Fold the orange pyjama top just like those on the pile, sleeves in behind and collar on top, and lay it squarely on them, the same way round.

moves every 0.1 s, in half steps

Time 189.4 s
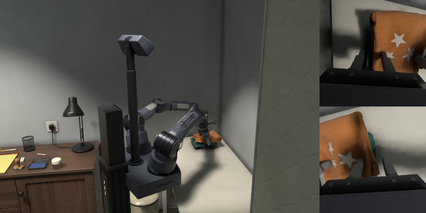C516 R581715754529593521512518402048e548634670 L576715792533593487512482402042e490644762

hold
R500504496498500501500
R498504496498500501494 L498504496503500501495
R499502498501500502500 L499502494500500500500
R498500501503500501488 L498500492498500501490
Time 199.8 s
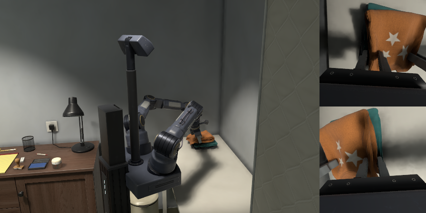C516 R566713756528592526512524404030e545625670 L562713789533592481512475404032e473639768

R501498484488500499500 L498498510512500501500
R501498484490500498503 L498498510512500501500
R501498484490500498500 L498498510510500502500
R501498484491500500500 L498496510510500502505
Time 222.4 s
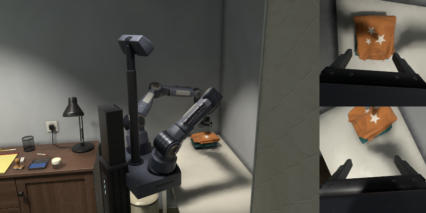C516 R565681724510588546598500478108e564595626 L572685774517599503517500401104e485614757

L514562496500494496500
L514560496502494495500
L512554497502494495496e510532508
L510548498502494495500e508532507
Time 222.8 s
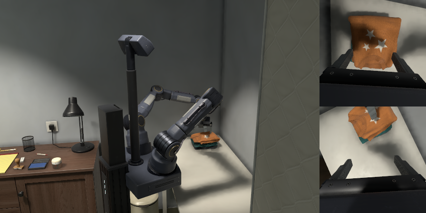C516 R565681724510588546598500478108e564595626 L574696774519598504521500402100e487620758

L508546498502494495500
L507542497502492495500
L505536497500494496500
L504534498501496497500
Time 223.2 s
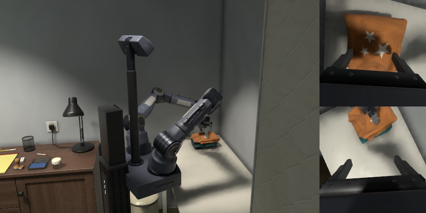C516 R565681724510588546598500478108e564596626 L576706774523597506526500403100e489624759

L502532499501498497497
L501526497
L499526498
L501520497
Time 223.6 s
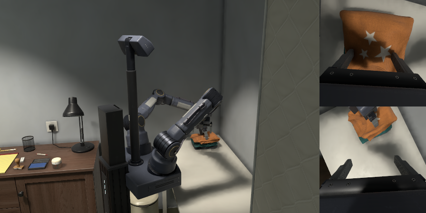C516 R565681724510588546598500478108e564596626 L576712774524597506526500403097e490627760

L501516497
L499510498
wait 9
L499504498
L499502498
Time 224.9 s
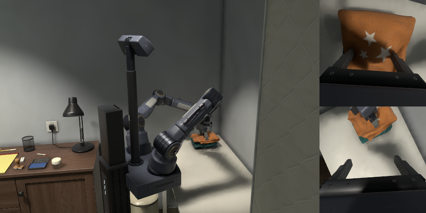C516 R565681724510588546598500478108e564596626 L577714774524597506526500403097e490628760

L499502498501504502500
L498502496501506502500
L498504496500508500500
L497502497500508500500
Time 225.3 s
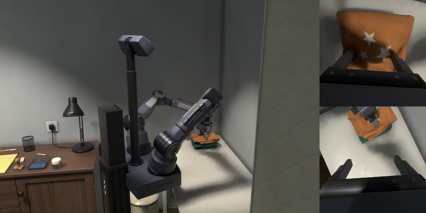C516 R565681724510588546598500478108e564596626 L577714774524597505522500403097e490629760

L497502497500508500500
L497502497500508500500
L497504497500508500500
L497504499501508502500
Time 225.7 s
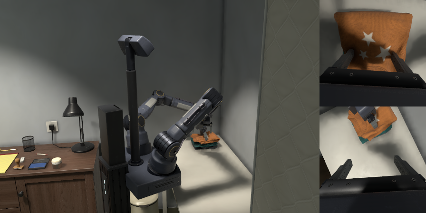C516 R565681724510588546598500478108e564596626 L577714774524597504517500402097e489629760

L497502499501508502500
L497502499500508500500
hold
L497500497
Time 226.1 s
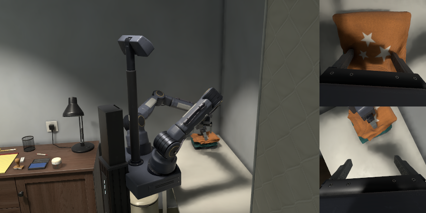C516 R565681724510588546598500478108e564596626 L577713774524597503514500401097e489630760

L497490497
L497478499e498496501
L497466499e496494502
L497460499
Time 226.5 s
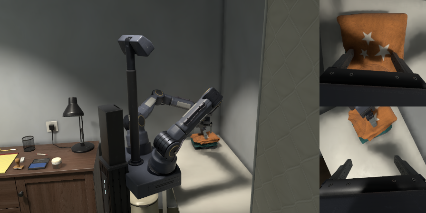C516 R565681724510588546598500478108e564595626 L576709774524597503513500401097e488628761

L497458497
L497458497501500502503
L495456498
L494452496499500503505
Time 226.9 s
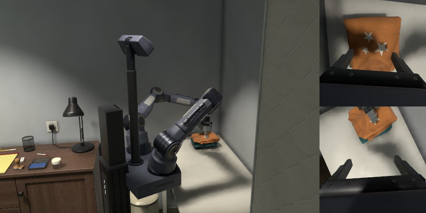C516 R565681724510588546598500478108e564595626 L575700774523597503514500401102e487623760

L490450498500502504500
L488448499500502504500
L486446498498500505500
L481442498498500505504
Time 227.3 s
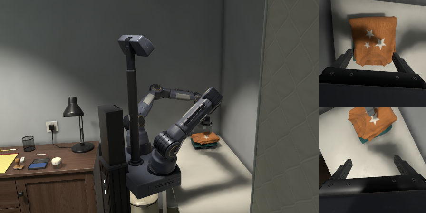C516 R565681724510588546598500478108e564595626 L573689774520598502513500401106e486618758

L479442497500500504500
L477440497500500504500e489476494
L477436497501500506500e489478494
L473434499501500506504
